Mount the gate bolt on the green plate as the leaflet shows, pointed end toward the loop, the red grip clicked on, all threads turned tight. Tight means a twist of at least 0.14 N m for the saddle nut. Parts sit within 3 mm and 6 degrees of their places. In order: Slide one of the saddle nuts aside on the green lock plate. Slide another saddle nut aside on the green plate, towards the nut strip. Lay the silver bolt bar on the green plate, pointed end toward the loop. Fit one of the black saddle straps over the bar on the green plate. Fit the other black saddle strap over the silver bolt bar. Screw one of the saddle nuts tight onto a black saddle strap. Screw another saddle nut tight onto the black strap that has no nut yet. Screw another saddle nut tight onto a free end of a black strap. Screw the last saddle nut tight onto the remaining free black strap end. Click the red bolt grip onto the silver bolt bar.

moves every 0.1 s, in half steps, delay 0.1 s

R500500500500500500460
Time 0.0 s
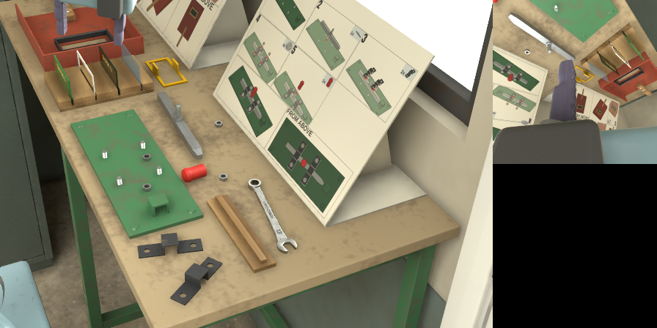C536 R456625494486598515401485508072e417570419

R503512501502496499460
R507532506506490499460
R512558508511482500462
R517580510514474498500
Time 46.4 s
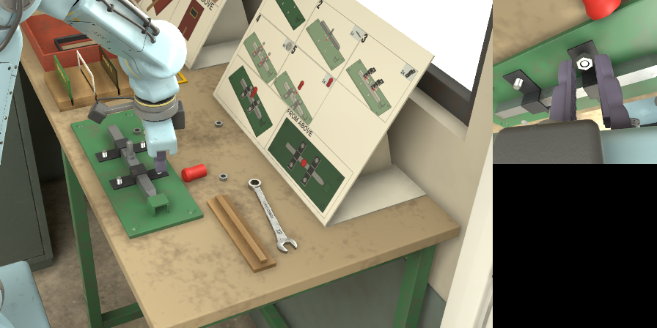C536 R470679492500600500533500406017e435577439

R494500496499394498500
R495500493500392500500
R496500491500392500500
R496500491499394498500e514500483
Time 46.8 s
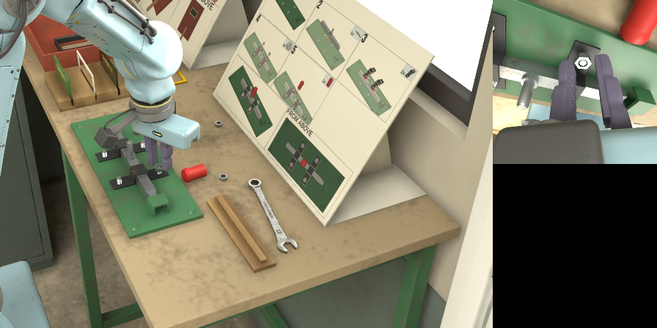C536 R468679491500600500591500459017e437576437

R497500493499394498500
R501500493500396500500
R501504493500400500500
R501510493499410498500
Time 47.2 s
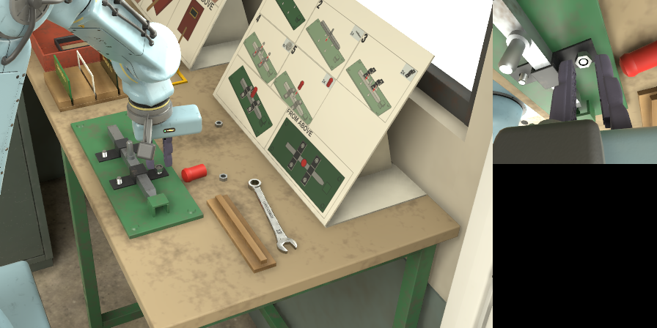C536 R468679490500600500593500536017e439576433

R502512495499430498500
R502508499500464500500
R503502501500490500483
hold
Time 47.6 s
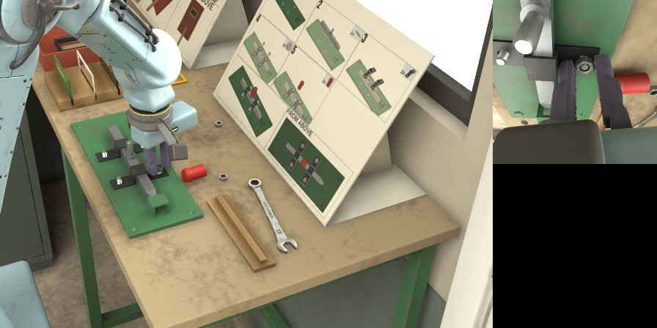C536 R468681489500600500571500571017e442577432

R502500504500514500500
R499500503501546502500
R499500503501576502500
R500500504500596500500
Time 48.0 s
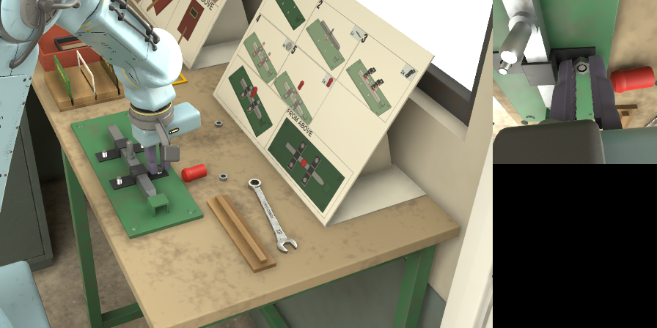C536 R469681490500600500585500552012e442577433

R500500504500604500500
R500500504501608502500
R502500505501608502500
R502500504500606500500
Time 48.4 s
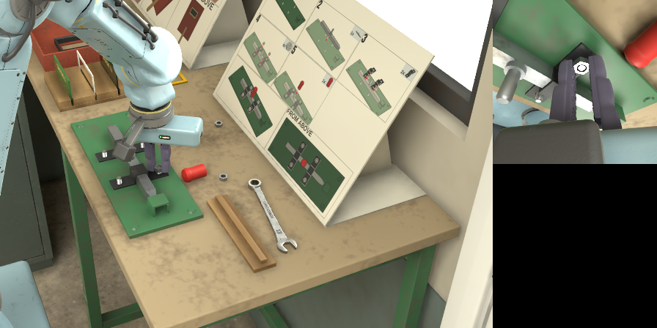C536 R468681491500600500597500477012e439577436

R503500503500606500500
R505500502501608502500
R505500502501608502500
R506500499501606502500
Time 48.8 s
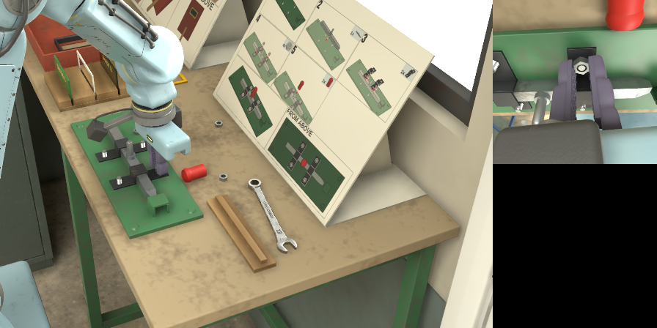C536 R469681492500600500551500414012e436577438

R506500499500608500500
R505500498500608500500
R505500498501606502500
R505500496501606502500
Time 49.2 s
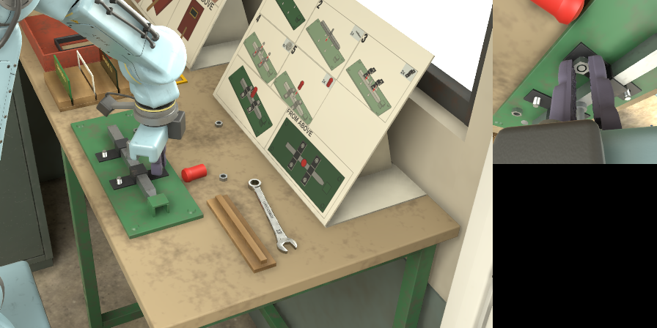C536 R470681492500600500472500404012e434577441

R505500496500606500500
R504500494500608500500
R504500494503606501500
R501500493503608501500
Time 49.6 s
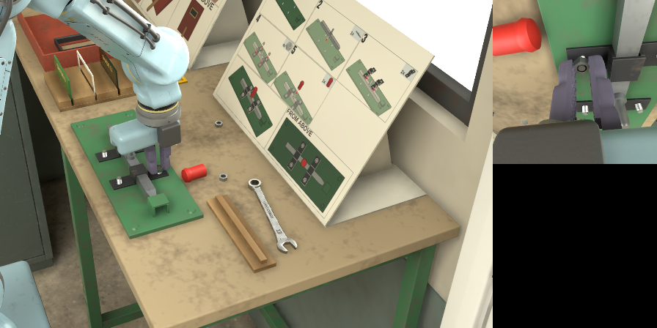C536 R471681491500600500411500454012e432577443

R501500493500598500500
R499500494500588500500
R500500496500560500500
R499500498500524500500
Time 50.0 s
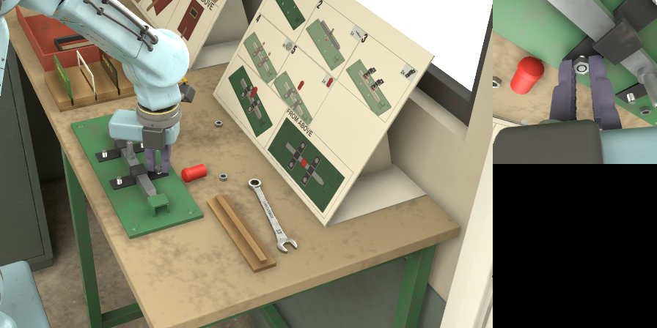C536 R471681490500600500402500522012e429577445

hold
hold
R502498499500500500510
R504498498500494500505
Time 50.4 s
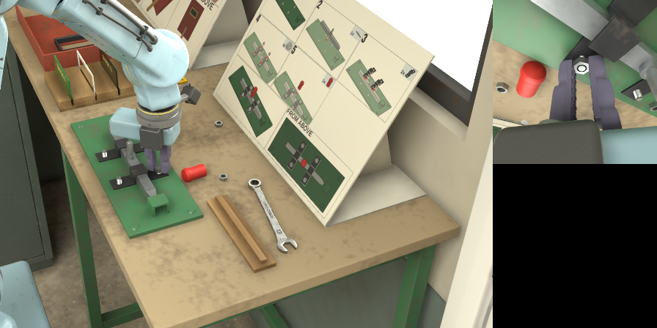C536 R471681490500600500404500527012e428577445

R504494500500464500500
R502490504500430500500
R501490506500408500500
R500494509498396501500
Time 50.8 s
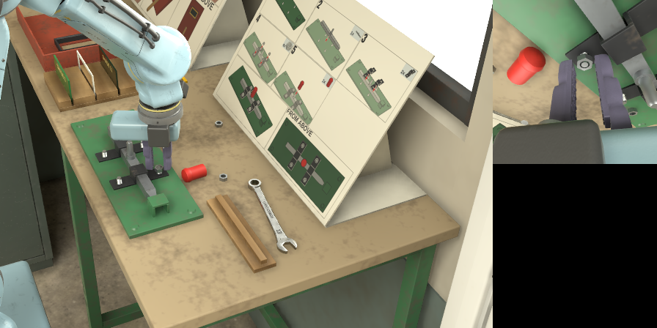C536 R472679490500600500400500492017e429577443

R500498509497394499500
R497500508499392498500
R494500507500392500500
R495500504500392500500
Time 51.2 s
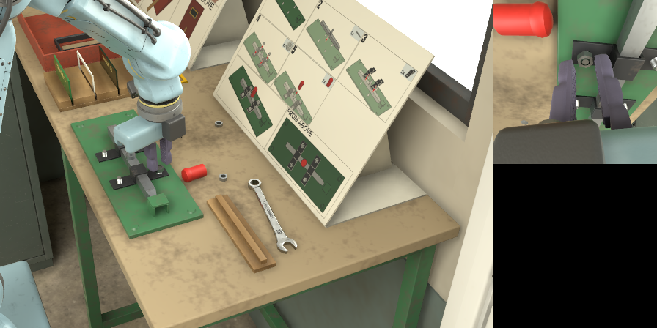C536 R471679492500600500437500422017e432577442

R493502503500394500500
R491500500499392498500
R493500499499392498500
R493500499500392500500
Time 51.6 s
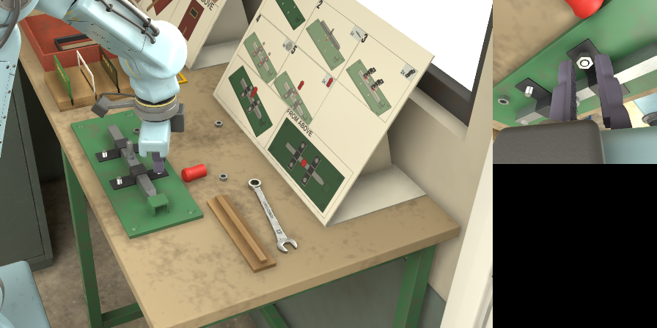C536 R470679493500600500513500401017e434577440

R492500497498392501500
R493500494499394498500
R495500493499392498500
R497500493500392500500
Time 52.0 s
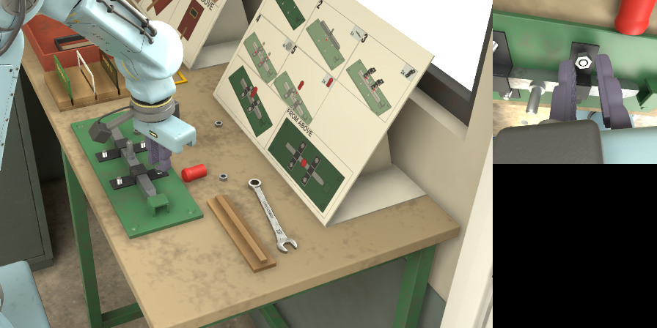C536 R468679492500600500581500441017e436576437

R497502493500392500500
R497500493499396498500
R499500492499396498500
R500502491500400500500
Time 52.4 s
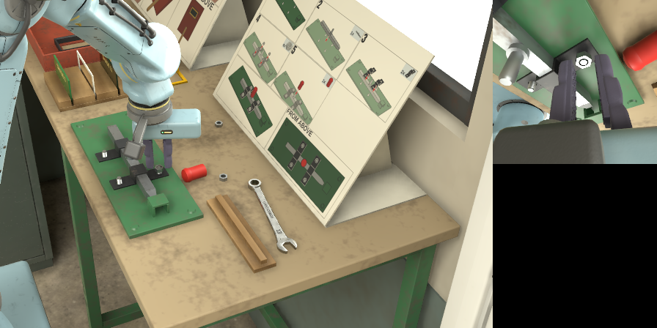C536 R468679490500600500599500517017e438576435

R503510492500410500500
R503514497500430500500
R502508499500464500500
R503502501500490500483
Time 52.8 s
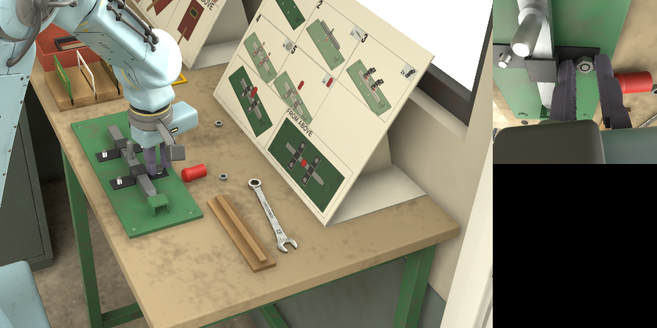C536 R468681489500600500572500569017e441577433

hold
R502500504500514500500
R499500503500546500500
R499500503500576500500
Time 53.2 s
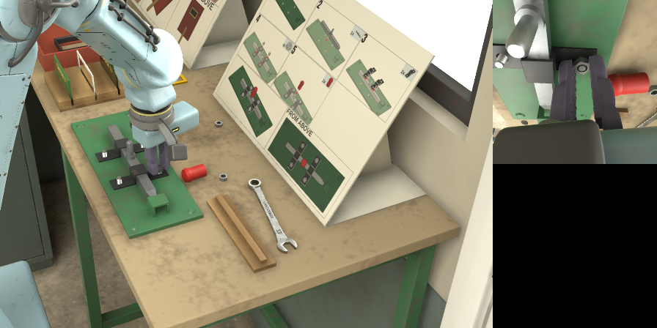C536 R469681489500600500576500565012e441577433

R498500505500596500500
R500500504501604502500
R500500504501606502500
R502500504500606500500
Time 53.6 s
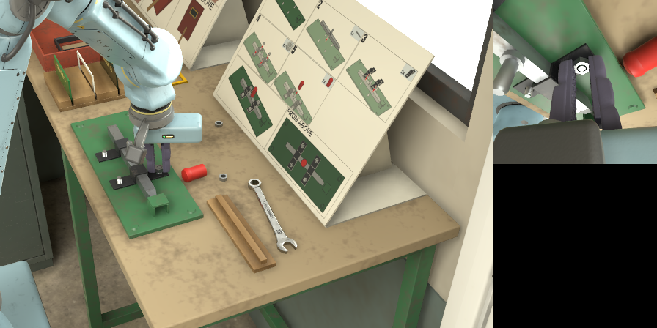C536 R468681490500600500600500498012e439577436

R502500505500608500500
R504500505500606500500
R505500502500606500500
R505500502501608502500
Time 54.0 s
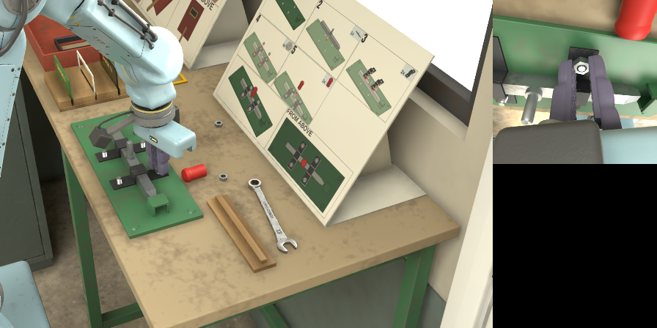C536 R469681491500600500567500426012e436577439

R505500502501608502500
R506500499500606500500
R506500499500606500500
R505500498501606502500
